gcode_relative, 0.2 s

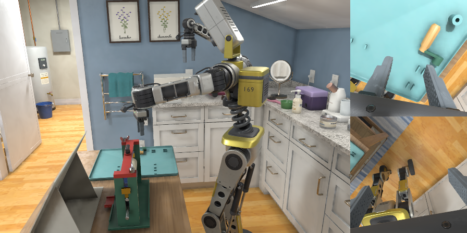R 380 -238 482, 0 0 -100, 0 -100 0, 110. L 449 208 153, 0 0 -100, 73 -68 -1, 46. Base. Camera -360 1332 635, 46 -84 -28, -88 -47 -2

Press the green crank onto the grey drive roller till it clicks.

T2 G91 G1 X20.1 Y-36.1 Z-18.8 A0.0 B0.4 C-6.2 S46.3
